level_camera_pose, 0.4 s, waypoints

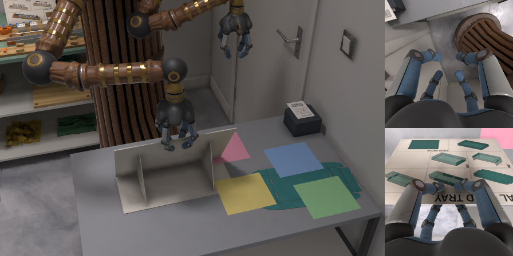R -60 1050 1242, 0 100 0, 87 0 -49, 41, tips 0 -30 179, 31 0 179, 0 31 179, -31 0 179. L 170 1016 1787, 0 100 0, -66 0 -75, 55, tips 0 37 179, 37 0 179, 0 -37 179, -37 0 179. Base. Camera 1296, 0 62 78, 100 1 0
R485763560500600500587500451041t500500500i500500500m500500500r500500500 L543754697500600500434500425055t500500500i500500500m500500500r500500500 B500500500

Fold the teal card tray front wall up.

R485763561500600500587500451027t500508500i493500500m500493500r507500500 L542754697500600500434500425055
